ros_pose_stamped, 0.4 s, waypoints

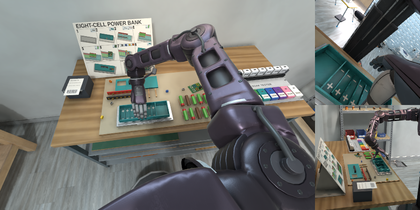R 442 -130 88, 2 1 -100, -94 34 -1, 81, tips 13 -19 99, 18 97 99, 4 98 101, -10 98 98, -24 94 81. Base. Camera 114 -35 612, 49 -25 -84, -46 -89 0
pose: {position: {x: 0.4421, y: -0.1303, z: 0.0882}, orientation: {x: -0.572, y: 0.820, z: -0.002, w: 0.010}}
gripper: {position: 0.0806}
thumb: {thumb_x: 0.0128, thumb_y: -0.0186, thumb_z: 0.0989}
index: {index_x: 0.0179, index_y: 0.0968, index_z: 0.0994}
middle: {middle_x: 0.0037, middle_y: 0.0979, middle_z: 0.1005}
ring: {ring_x: -0.0103, ring_y: 0.0980, ring_z: 0.0977}
little: {little_x: -0.0238, little_y: 0.0945, little_z: 0.0810}
base: {forward: 0.0000, left: 0.0000, turn_left: 0.000}

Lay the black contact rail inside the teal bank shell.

pose: {position: {x: 0.4418, y: -0.1300, z: 0.0941}, orientation: {x: -0.573, y: 0.820, z: -0.001, w: 0.009}}
thumb: {thumb_x: 0.0127, thumb_y: -0.0204, thumb_z: 0.0983}
index: {index_x: 0.0178, index_y: 0.0976, index_z: 0.0994}
middle: {middle_x: 0.0037, middle_y: 0.0973, middle_z: 0.1014}
ring: {ring_x: -0.0102, ring_y: 0.0975, ring_z: 0.0982}
little: {little_x: -0.0240, little_y: 0.0956, little_z: 0.0801}
base: {forward: 0.0005, left: 0.0000, turn_left: 0.000}
